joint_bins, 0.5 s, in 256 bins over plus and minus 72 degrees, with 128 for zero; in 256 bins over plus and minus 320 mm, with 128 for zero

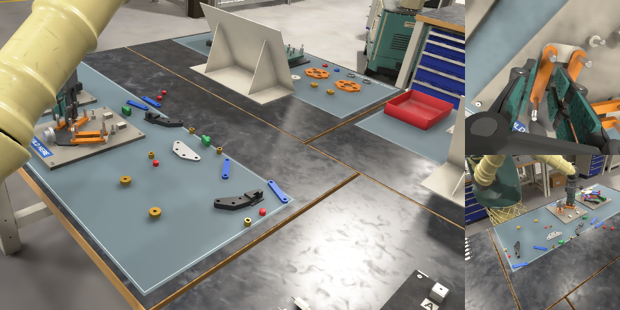R joints 125 10 45 98 -53 -54 61, 729 58 52, 0 0 -100, 1 -100 0, 26. Torso joints 561. Base. Camera -188 -677 648, 82 19 -54, 28 -95 9

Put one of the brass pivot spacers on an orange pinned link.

132 138 129 127 130 119 119 90 128 128 128 128
